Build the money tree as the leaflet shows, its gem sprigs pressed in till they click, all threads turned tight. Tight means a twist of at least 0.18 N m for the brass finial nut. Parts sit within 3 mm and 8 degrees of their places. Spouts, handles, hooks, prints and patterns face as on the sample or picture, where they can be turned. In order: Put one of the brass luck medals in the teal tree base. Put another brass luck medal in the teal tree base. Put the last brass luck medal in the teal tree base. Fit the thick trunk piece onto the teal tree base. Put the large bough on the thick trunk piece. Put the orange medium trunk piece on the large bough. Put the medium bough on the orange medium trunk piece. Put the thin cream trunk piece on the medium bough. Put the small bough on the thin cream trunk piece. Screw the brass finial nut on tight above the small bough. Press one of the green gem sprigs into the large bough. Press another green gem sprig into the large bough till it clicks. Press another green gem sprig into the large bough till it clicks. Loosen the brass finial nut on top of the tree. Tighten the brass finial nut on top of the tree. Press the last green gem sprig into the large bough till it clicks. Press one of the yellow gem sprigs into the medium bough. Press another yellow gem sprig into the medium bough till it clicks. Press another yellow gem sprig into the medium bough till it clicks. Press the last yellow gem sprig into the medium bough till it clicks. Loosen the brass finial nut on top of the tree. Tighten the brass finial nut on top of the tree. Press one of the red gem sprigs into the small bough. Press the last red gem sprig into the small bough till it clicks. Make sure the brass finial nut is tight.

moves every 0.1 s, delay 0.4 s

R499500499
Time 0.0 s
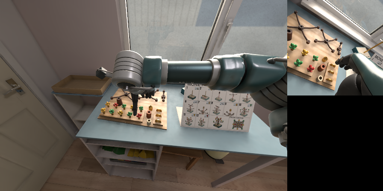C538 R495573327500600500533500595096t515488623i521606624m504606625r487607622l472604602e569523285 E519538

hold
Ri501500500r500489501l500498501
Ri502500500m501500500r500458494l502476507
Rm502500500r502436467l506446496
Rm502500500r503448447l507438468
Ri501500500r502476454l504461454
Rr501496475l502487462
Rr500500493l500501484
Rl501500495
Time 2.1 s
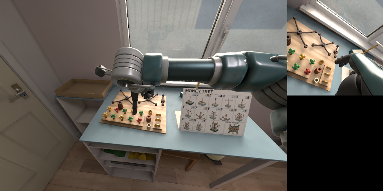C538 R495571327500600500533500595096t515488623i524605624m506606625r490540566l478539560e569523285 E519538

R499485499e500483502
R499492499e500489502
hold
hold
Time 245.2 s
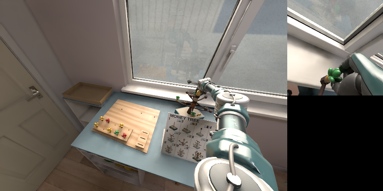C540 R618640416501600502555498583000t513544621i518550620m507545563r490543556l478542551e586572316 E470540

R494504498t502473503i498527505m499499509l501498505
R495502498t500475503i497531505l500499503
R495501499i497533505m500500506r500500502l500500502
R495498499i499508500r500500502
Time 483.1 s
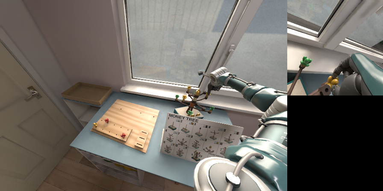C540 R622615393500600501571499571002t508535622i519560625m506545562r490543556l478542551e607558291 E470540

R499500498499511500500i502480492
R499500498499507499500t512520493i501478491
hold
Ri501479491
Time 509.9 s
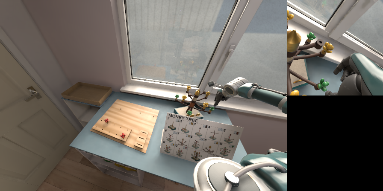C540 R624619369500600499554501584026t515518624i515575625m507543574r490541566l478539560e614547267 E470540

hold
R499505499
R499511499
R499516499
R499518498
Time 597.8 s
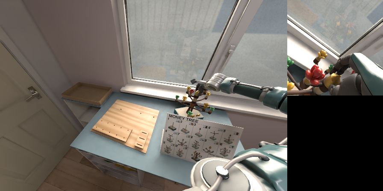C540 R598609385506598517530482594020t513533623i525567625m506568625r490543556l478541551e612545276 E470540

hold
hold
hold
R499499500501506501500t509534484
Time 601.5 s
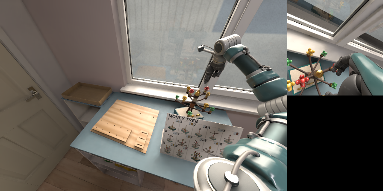C540 R598580380486597481559524577046t515516624i524577625m506577625r490540566l478539560e605556293 E470540

hold
hold
hold
hold
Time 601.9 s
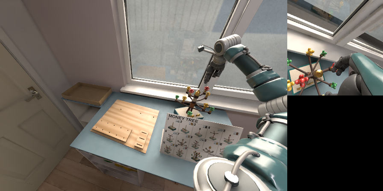C540 R598580380486597481559523577046t515516624i524577625m506577625r490540566l478539560e605556292 E470540

hold
hold
hold
hold
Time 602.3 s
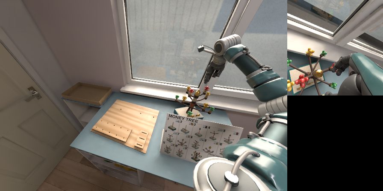C540 R598580380486597481559523577046t515516624i524577625m506577625r490540566l478539560e605556292 E470540

done
